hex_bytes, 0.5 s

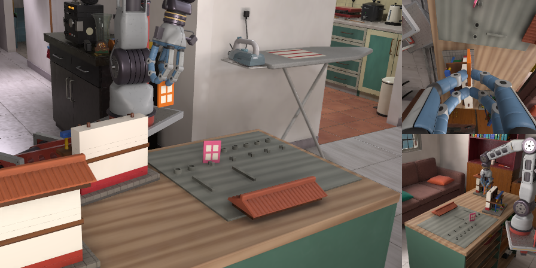R -93 318 1319, -18 97 -17, 68 0 -73, 2, tips 19 -8 147, 18 9 147, -18 6 145, -18 -5 145. Base. Camera 603, 2 34 94, 100 -5 0

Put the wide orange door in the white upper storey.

2F76B08927E47EE788FFF800800800800800800800800800800800800800800800
